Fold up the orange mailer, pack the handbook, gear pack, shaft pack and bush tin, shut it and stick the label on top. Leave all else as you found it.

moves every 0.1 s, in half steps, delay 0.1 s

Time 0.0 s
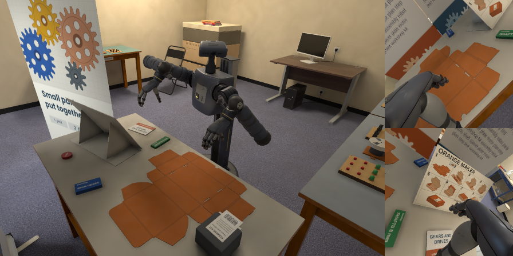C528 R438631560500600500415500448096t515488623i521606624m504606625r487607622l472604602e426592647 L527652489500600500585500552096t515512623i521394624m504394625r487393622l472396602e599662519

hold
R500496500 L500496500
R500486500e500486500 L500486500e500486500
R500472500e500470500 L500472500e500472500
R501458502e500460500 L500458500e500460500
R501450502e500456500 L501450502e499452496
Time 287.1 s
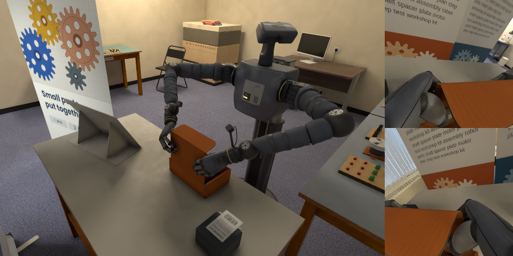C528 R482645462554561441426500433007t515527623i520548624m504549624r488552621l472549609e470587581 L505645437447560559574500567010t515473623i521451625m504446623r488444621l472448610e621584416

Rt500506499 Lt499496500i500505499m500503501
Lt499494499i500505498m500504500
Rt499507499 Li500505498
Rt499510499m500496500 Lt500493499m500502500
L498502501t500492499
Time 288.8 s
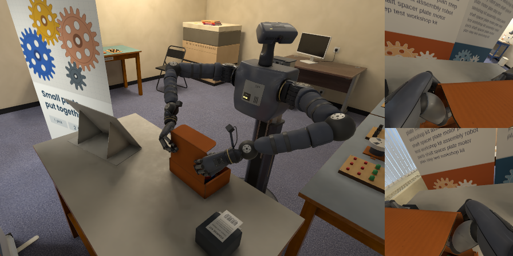C528 R482645462554561441426500432004t514528624i520546624m503547625r488549620l473549609e470587581 L505645437447560559574500567004t515471624i521453625m505452625r488447620l472451609e622587416

Le513534501
Ri497482491 Le513534501
Le514540502
Lt502470489i497518491e512544503
Lt502468488i497519491m500509495r500501500e514546505
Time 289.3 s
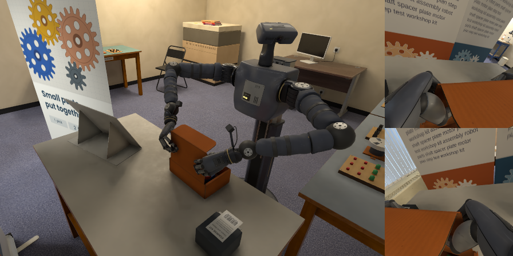C528 R482645462554561441426500433004t514528624i521546624m504547625r488549620l473549609e470587581 L505645437447561559574500567004t515471624i521453625m505452625r488448620l472451609e626596416

Lt503466487i497520490e512546506
Lt503466486i497519490m499509494e509548509
R500500497t501530489i497485492 Lm498509494r500501500l501501499e510550510
Rt501533487i497483491m502486491 Le507552513
Le505552514
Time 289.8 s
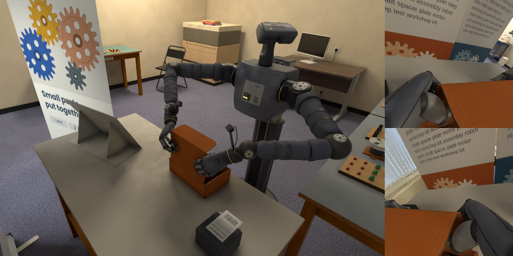C528 R482645462554561441426500433004t514528624i522546624m504547625r488549620l473549609e470587581 L505644437447560559574500567004t514471624i521453625m505452624r488449620l473451609e628608418

L500502500e504554516
Le501554519
Le499558523
Le496558525
Rt501529489i497485493 Le494556526
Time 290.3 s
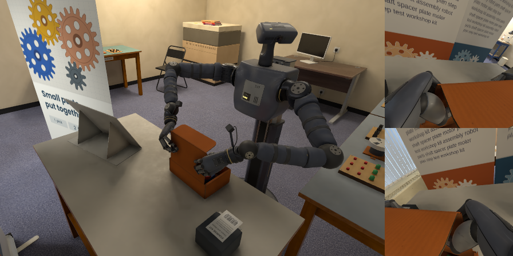C528 R482645462554561441426500432004t514528624i521546624m504547625r488549620l473549609e470587581 L505644437447560559574500567004t514471624i521453625m503452624r488449620l473451609e629623423

Rt502532487i497484492m502485490 Le489558530
Lt503466486r500501500l501500500e491546526
Rt501530489i497486493m502486491e499516506
Rt500527491i498488494e498528511
Rt500525492m501487492e499528513
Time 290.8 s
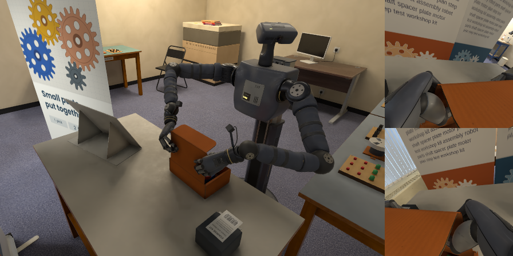C528 R482645462554561441426500433004t514528624i521546624m504547625r488549620l473549609e470588581 L505644437447560559574500567004t514471624i521453625m503452624r488450620l473451609e627634429

Rt500523493i498488495e500532510 L498502501m503510494r500501500l499500500
R500502500t501525492i500487494m502487491e501538512
Rt501528490i499486494m501486491e502542513
R502500499t501532488m501485490e504546512
Rt502533487i497485492m502484489r500499500e506552515
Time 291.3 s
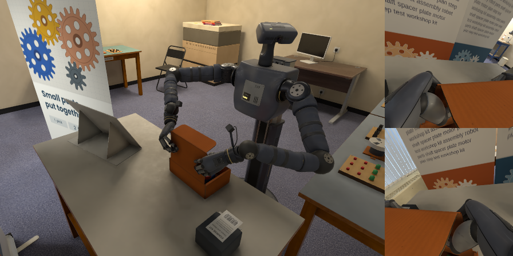C528 R481645462554561441426500432004t514527624i521546624m504547625r488549620l473549609e470597584 L505644437446560559574500567004t514471624i521453625m502452624r488450620l472451609e627634429

Rt502533487e508552511
Ri498484492e510554510 Lr500502499l501501500
Re512556506
Re515558507
R502502503t501520495i498490496m501490494e515550507 L503502500t501479494i498511495m502507496r500501500
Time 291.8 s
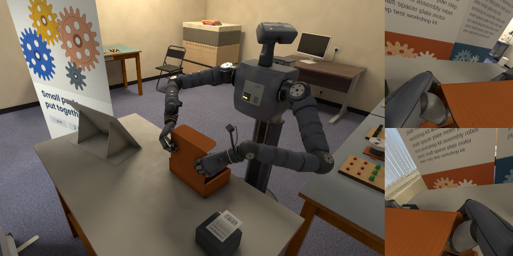C528 R482645462554561441426500432004t514528624i521547624m504547625r488549620l473549609e473611587 L505644437447560559574500567004t514471624i521453625m502452624r487451620l473451609e627634429

R508502511t500504499i500498499m500498499e509528513 L512504503t500496499i500502499m501501499r501500500
R504500522t500499500i501501500m500501500r500501500l500501500 L526502499t500501500i501499500m500499500r500499500l499498500
R484494536t500498499i501503500m500502499r500503500l500502500 L538494478t501502500i503497501m500497500r500497500l500497500
R469486542t500497499i500504500m500503499r500504500l500503500 L541484461t500502500i501496501m499496500r500496500l499497500
R471482535t500496499i501509500m500508500r500507500l500508500 L533482467t500504499i501491500m499493499r500493500l500492500
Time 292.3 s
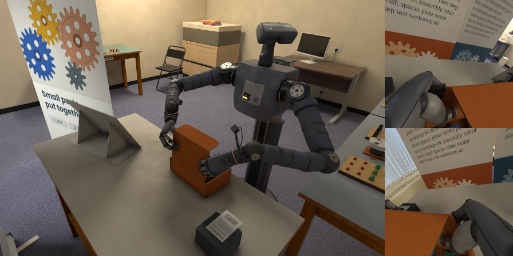C528 R480644468554561441426500433011t514524624i521549625m504550625r487551620l473550609e475616592 L510644434446560559574500567010t514475625i520451625m502450624r487449620l473449609e632633428

R473484531t501490500i501520501m500518500r500516501l500518500 L529484472t501510499i500477499m499481500r500482502l499483500
R468480538t502482500i501532499m500532500r500519501l499525500 L538478463t502511499i500478499m501476500r499486501l500480500
R463474544t502477500i499527500m501527500r500529501l499525501 L551474454499500498500t501505500i500485500m501489501r500492500
R467466546504498502500t501487500i499519500m500516500r500522500l498522499 L559476452495500496500t500497501i500497501m502496501r500495500l501492500
R478460538509498506500t500498500m500508500r500513500l501513499 L560486460490502490500t500493501m502501501
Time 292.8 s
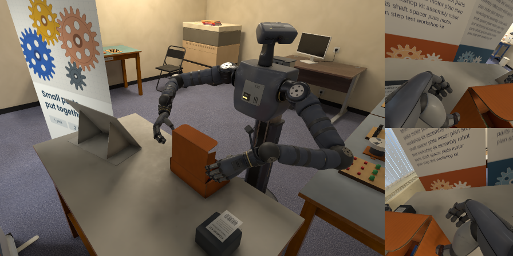C528 R473639477554561441426500433059t515506624i522579625m504580626r487573622l472576610e475611602 L520639425447561559574500567043t515486624i521428625m502427624r487432621l472429609e642626426

R495454521516496508500t500505500m500504500r500505500 L558500468483502483500t500493500l500499500
R511452502523494511500t500505500l501502500e487454482 L558510475478502479500t500496500
R525452490528494515500e484450464 L559516480474502477500
R533452484530494518500 L560520481471502474500
R535454480531492519500 L559520482471502474500
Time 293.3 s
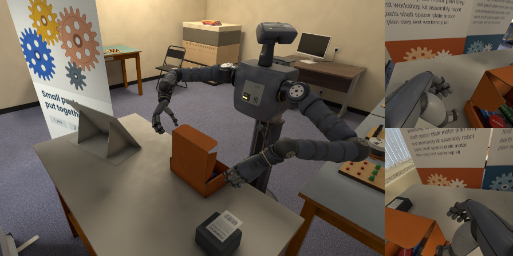C528 R473627481549576456429506430067t515506624i521587625m504587625r487588622l473589609e472601601 L538640416460580545575500566035t515478624i521429626m504429625r487429622l473426609e653616426

R535458477531492519500 L559520482471502474500
R535464473532494517500 L557520484471502474500
R537470469530494518500 L558520485471502474500
R539474462530492518500 L560522484472504475500
R544480456531492519500 L557522484471504477500
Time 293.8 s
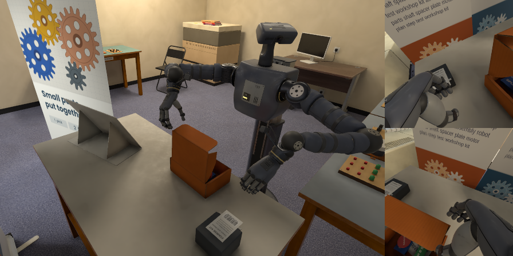C528 R482618475537592483432515429067t515506624i521587625m504588625r487588622l473588609e470588582 L555647410482596522576500565034t515478624i521429626m504429625r487429622l473426609e661607427

R547486449530494521500 L553520484471502477500
R548492443528494519500 L548518488476502480500
R548498441527494517500e544456394 L536514491484502484500
R543502444523494515500 L521508495490500490500
R531502458515496511500
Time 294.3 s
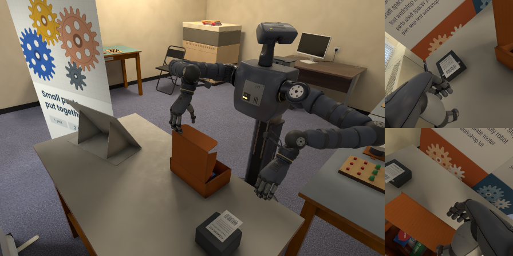C528 R494615462521597511433523429067t515506624i521587625m504588625r487588622l473588609e478576554 L567651406499600501578500563034t515478624i521429626m504429625r487429622l473426609e667600429

R519502474509498506500
R507502490 L498498501
hold
hold
hold
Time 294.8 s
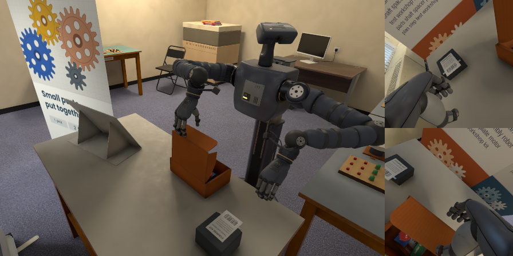C528 R498616457517597517433524430067t515506624i521587625m504588625r487588622l473588609e484574543 L568652406500600500577500563034t515478624i521429626m504429625r487429622l473426609e668600429

R502516503
R505534506
R512546513500498500500
R520548520500498503500
R528536529498500504500
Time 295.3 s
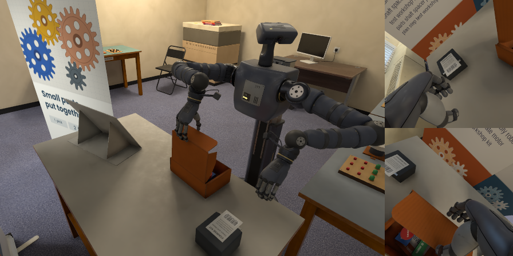C528 R499623459517597517433524429067t515506624i521587625m504588625r487588622l473588609e482577545 L568652406500600500577500563034t515478624i521429626m504429625r487429622l473426609e668600429

R537522535495500504500
R541520540494500505500e488498524
R541526540493500507500
R537534535488500511500i500498500
R532544531485500513500i499498500
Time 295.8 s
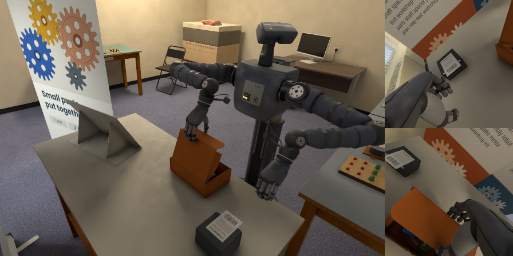C528 R509630468511599511432515428068t515506624i521589625m504588625r487588622l473588609e479579550 L568651406500600500577500563034t515478624i521429626m504429625r487429622l473426609e668600429

R527550527481500518500
R524554522479500522500i499498500m500499500
R517554517476500522500
R511552512478500521500i500497501
R506548508480500520500m499499500
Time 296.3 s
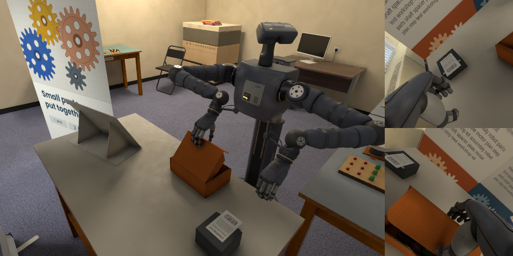C528 R515643473492599491432488428068t515505624i520588625m504588625r487588622l473588610e478585552 L568652406500600500577500563034t515478624i521429626m504429625r487429622l473426609e668600429

R502546503481500518500e506530484
R501544502483500517500t499503501i501498500e508528484 Le500500500
R500544500486500515500e508528484
R499542498495500506500
R498540497505500496500t500502500i500500499m501499500r500498500l500499500
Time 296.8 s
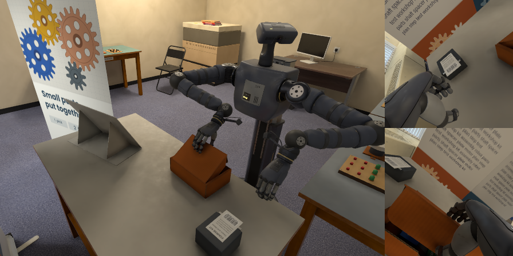C528 R515654474477594476435467431068t515504625i521587626m503587625r487588622l473588610e479593548 L568651406500600500577500563034t515478624i521429626m504429625r487429622l473426609e668600429

R498534501518500484500t501507500i500498500r500495500l500496500
R500526503527500476500t501508500i500497500m501498500l500497499
R501516502529502472500l499500499
R500514500529502472500t500508500i500497500m500496500r500497500l499500498e498490504
R499514498530500473500i500497500l499499499
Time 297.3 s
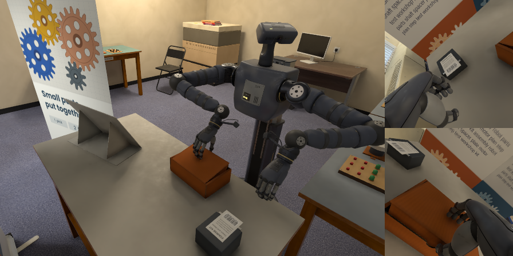C528 R517660475494600494431492428064t516508625i521585625m504588625r487583622l473584610e479595550 L568652406500600500577500563034t515478624i521429626m504429625r487429622l473426609e668600429

R496514498528500475500t500504500i500498500
R498516497524500478500t499500500i500501500m499500500r500506500l500502501
R497520500519500482500t499493499i500504500m500504500l501505501
R500524503t500493500m500505501
R501526504508500494500t500495500i501505501m500506501l500503499
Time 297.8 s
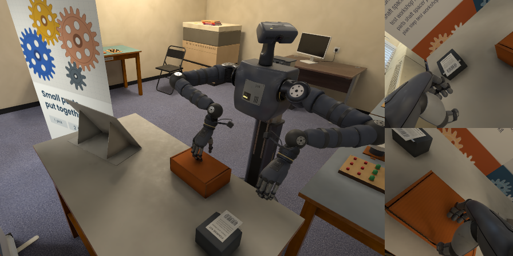C528 R516661474513598512432518429060t515509624i521584625m504584625r487586622l473587610e479594550 L568651406500600500577500563034t515478624i521429626m504429625r487429622l473426609e668599429

R502518503i501506501l500502499 L498504497
R502506503m500506501
R501488502i501506501m500506501
R498472501
R497466500i500501500m500501500e498474501
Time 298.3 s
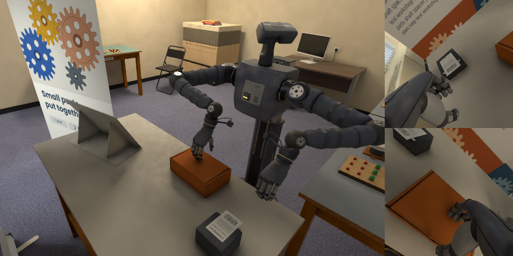C528 R517659475514598514432520429069t515506625i521590626m504590626r487587622l473589609e479594550 L568652406500600500577500563034t515478624i521429626m504429625r487429622l473426609e668599429

R498472501i500497500m500498500
R501484502m500497500
hold
hold
hold
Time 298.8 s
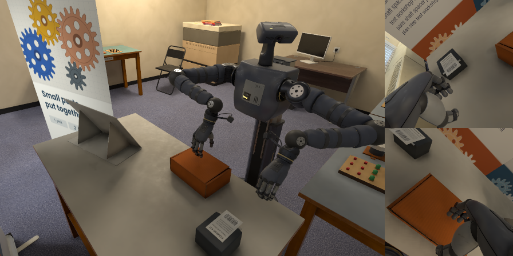C528 R517655475514598515432521429067t515506625i521588626m504588626r487587622l473589609e478590550 L568652406500600500577500563034t515478624i521429626m504429625r487429622l473426609e668599429

R484496499500496500500t500503500i500498500m500496500r500496500l500494500 L494498499495500504500t500496500i500505500m500504500r500504500l500504500
R467492499497494500500t500511500i500490500m500488500r500488500l500487500 L490496497490500507500t500495499i500503499m500501499l500505500
R440488499494492499500m500488500l499487500 L484492494483502510500t501484497i500509498m500504499
R418486500494488499500t500510500i500490500m500487500r500488500l499488500 L476490490476502515500t500497500i500502500m500501500
R405484502494484499500t500510500i500487500m500487500r500487500l500487500 L471490491472502520500t501490498i500506499m500504500
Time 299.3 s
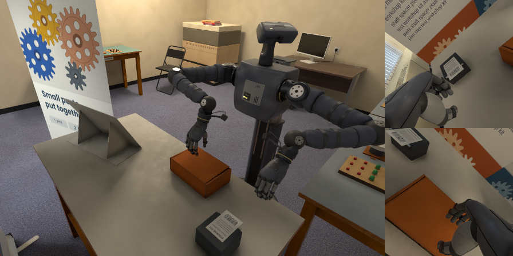C528 R508653474514598514436520425048t515515625i521579626m504577626r487576622l473576609e476589555 L565650404494599491577510562020t515468623i521435624m504432625r487433622l473431609e668599429

R398486502493484497500t500510500i500487500m500487500r500487500l500487500 L470490489472502523500t500506502i500498501m500502501
R395490504493484497500t500511499i500486499m500486499r500487499l500489500e485498558 L470488489470502524500t500505501e500506500
R395492509493484497500t500511499i500490499m500493499r500494499l500495500 L470488489470502524500e498520501
R401494510493486500500t500511500m500495500r500495500l500497500 L471488487470502524500e494528502
R411496513494488499500i500495500m500498500 L471492487472500523500
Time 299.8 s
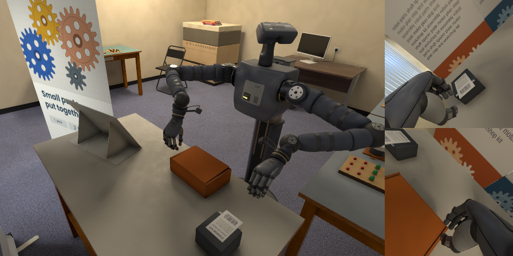C528 R480650476514598510449516416014t515531624i521561625m504559625r487560621l472561609e472589570 L556647400473590466573542554024t515472624i521434625m504434626r487433622l473431609e668602429

R434498511496490498500t501504498i499496499m500496499 L469488488472502525500
R456500507497494500500t500502500i500498500m500499500 L471490487472502525500
R478500504498496501500t500507498i500497499m500498499 L471492487473502524500
Rt501514496i500494498m500497499 L469492485474502526500
Rt500499501i500500501m500501500 L469490485473502527500
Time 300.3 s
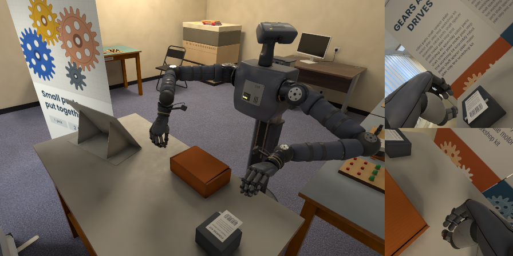C528 R467649478514599509455514412001t515540623i521556625m504556625r487558622l472560609e471591576 L547644396454571446561569539024t515473624i521434625m504434626r487433622l473431609e665613431

L471490487473500527500e478566518
Ri500502501 L472492488474500526500e476564518
L473492487478502524500
L480496490483502517500
L486496495489500513500
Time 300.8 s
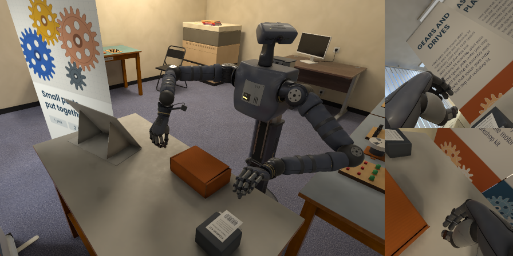C528 R467649478514599508455514412005t515537625i521557625m504557625r487558622l472560609e471591576 L539641392440545434543588521024t515473624i521434625m504434626r487433622l473431609e659630435

L494498499495500506500
hold
L500498500
hold
B499500500
B490500500
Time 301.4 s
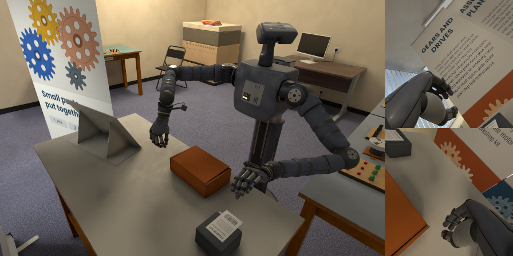C528 R467649478514599508455514412005t515537625i521557625m504557625r487558622l472560609e471591576 L538640392438540433540590518024t515473624i521434625m504434626r487433622l473431609e657634437

B475500500
B462500500
B458500499
B462500499
B476500499
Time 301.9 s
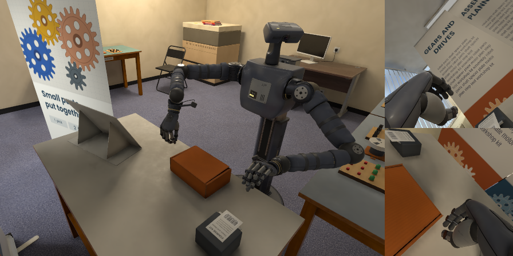C528 R480649488514599508455514412005t515537625i521557625m504557625r487558622l472560609e482591584 L551639402438540433539590517024t515473624i521434625m504434626r487433622l473431609e668634445

hold
hold
hold
hold
hold
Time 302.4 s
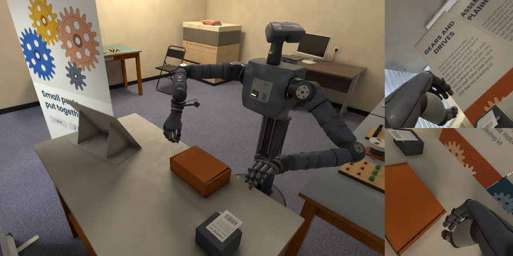C528 R482650490514599509454514412005t515537625i521557625m504557625r487558622l472560609e486591589 L552641404438541433540590518024t515473624i521434625m504434626r487433622l473431609e672634449

hold
hold
hold
hold
hold
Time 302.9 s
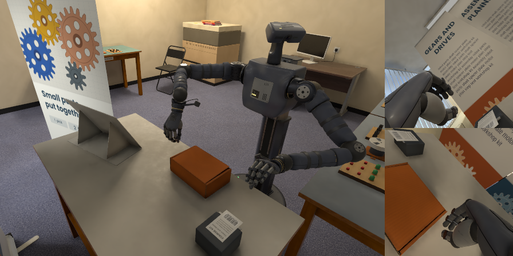C528 R482649490514599509454514412005t515537625i521557625m504557625r487558622l472560609e486591588 L553640404438540433540590518024t515473624i521434625m504434626r487433622l473431609e673634449

L500516500
L499536498
L496560498
L495574496
L494574495
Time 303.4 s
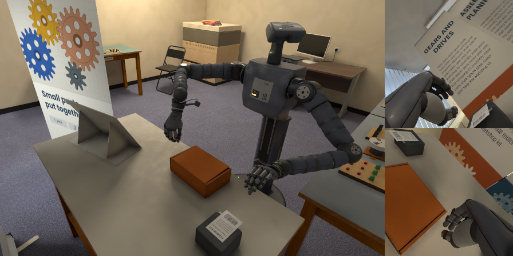C528 R482649490514599508454514412005t515537625i521557625m504557625r487558622l472560609e486591588 L553649404438540433540590518024t515473624i521434625m504434626r487433622l473431609e671638451

L490564490
L484550484
L478534479
L476526478
L476522478
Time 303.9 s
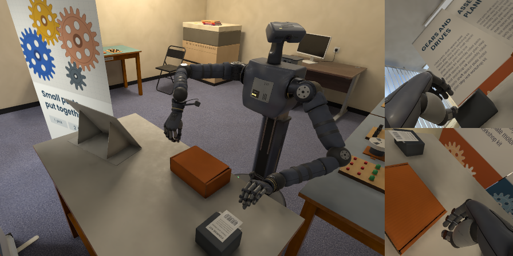C528 R482649490514599508454514412005t515537625i521557625m504557625r487558622l472560609e486591588 L548663400438540433539590517024t515473624i521434625m504434626r487433622l473431609e664646455

L480518482
L487514489
L494506495
L499502498
hold
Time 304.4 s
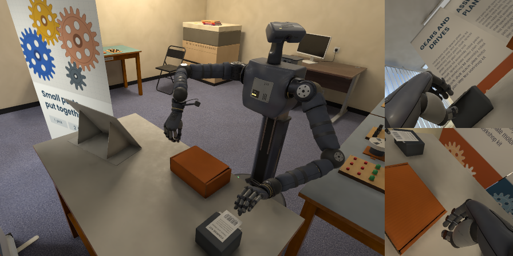C528 R482649490514599508454514412005t515537625i521557625m504557625r487558622l472560609e486591588 L545667396438540433540590518024t515473624i521434625m504434626r487433622l473431609e658648454

hold
L490498490t500495500i500505500m500506500r500506500l500505500
L482498481
L478500479t500495500i500505500m500506500r500506500l500505500
L480502482t500496500i500505500m500506500r500506500l500505500
L484500484t500496500i500505500m500506500r500506500l500505500
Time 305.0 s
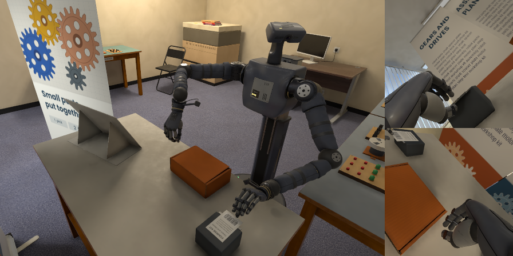C528 R482649490514599508454514412005t515537625i521557625m504557625r487558622l472560609e486591588 L542667394438540433539590518016t515469624i521438625m504439626r487438622l473435609e654648454

L490498490t500496500i500506500m500506500r500506500l500505500
L494498495t500496500i500506500m500506500r501506500l500505500
L496500498t500495500i500506500r501505500l500505500
L499500498t500495500m500503499l500505500
L499500498t500499499i500502499r500504499l500506500
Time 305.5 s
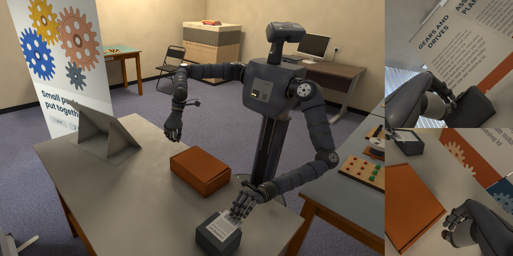C528 R482649490514599508454514412005t515537625i521557625m504557625r487558622l472560609e486591588 L539667391438540433540590518001t515463625i521446626m504448626r488447622l473443609e651648453

Lt500495498i500504498m500502499r500505499l500506500
Lt501490496i500506497m500503498
Lt501488496r500502500
Li499506498
hold
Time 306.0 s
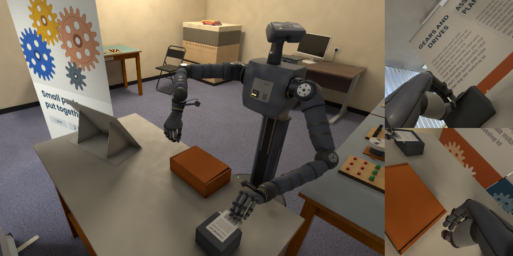C528 R482649490514599508454514412005t515537625i521557625m504557625r487558622l472560609e486591588 L539667390438540433539590518000t516462624i522448625m504450625r488453621l473451609e651648453

Li499507498
Lm501503499
R505500496 L502500503
R510502493 L509498509
R516504484500502500500 L518494519
R520504476 L531490529
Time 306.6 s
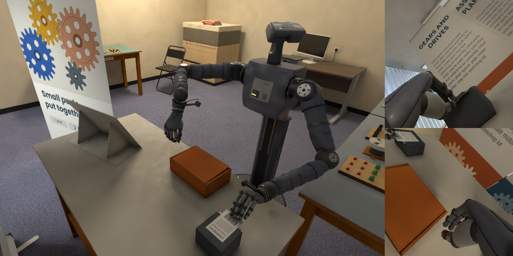C528 R483650490514599508454514412005t515537625i521557625m504557625r487558622l472560609e486591588 L539667391438540433539590518000t516461624i521447626m505450625r488453622l473451609e651648453

R522504469 L542482538e551486503
R520506463 L542476538
R515510459 L542468541t500493498i499507497m500505498r500501499
R515510459 L543456543
R516508464 L540446545
